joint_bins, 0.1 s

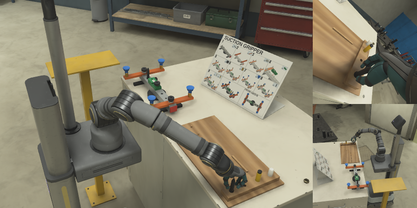R joints 89 47 40 79 2 37 -55, 385 -437 960, 0 1 -100, 98 -20 0, 25, tips 13 21 104, 20 58 105, 5 58 105. Torso joints 577. Base. Camera -215 -1050 1885, 35 74 -57, 90 -43 1

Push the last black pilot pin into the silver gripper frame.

128 128 128 128 128 128 128 65 128 130 128 128 126 129 128 126 128 128 128 128 128
